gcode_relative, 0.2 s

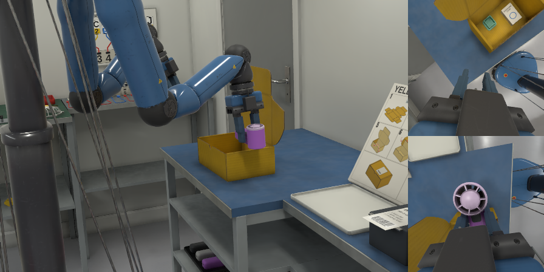R 472 -64 139, 6 -13 -99, -100 -2 -6, 36. L 387 314 212, 35 -18 -92, -74 -65 -16, 35. Base. Camera -206 -1534 534, 34 91 -23, 93 -36 -6

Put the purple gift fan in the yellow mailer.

T1 G91 G1 X-0.2 Y50.8 Z-2.1 A-0.4 B1.3 C-1.0 S0.7
